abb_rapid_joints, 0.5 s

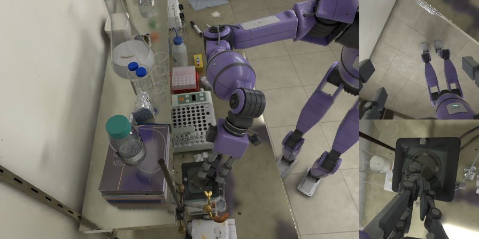R joints 94 64 -51 99 -119 86 -73, 724 -178 1069, 52 -4 -85, -70 -59 -40, 6. L joints 155 72 -90 101 129 -102 64, 476 111 1303, 0 0 -100, 0 -100 0, 128. Torso joints 436. Camera 961 14 1787, -36 -45 -82, -67 74 -11
T_ROB_R: MoveAbsJ [94.4,64.4,-51.0,99.0,-118.7,85.6,-72.7], vmax, fine, tool0;
T_ROB_R: g_MoveTo 6.2;
T_ROB_L: MoveAbsJ [155.0,71.8,-90.2,100.7,128.5,-102.4,63.6], vmax, fine, tool0;
T_ROB_L: g_MoveTo 128.0;
Set_torso [435.8];

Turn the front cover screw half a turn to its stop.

T_ROB_R: MoveAbsJ [97.1,58.9,-52.3,96.0,-123.4,97.0,-48.7], vmax, fine, tool0;
T_ROB_R: g_MoveTo 0.0;
T_ROB_L: MoveAbsJ [155.0,71.7,-90.2,100.7,128.5,-102.4,63.6], vmax, fine, tool0;
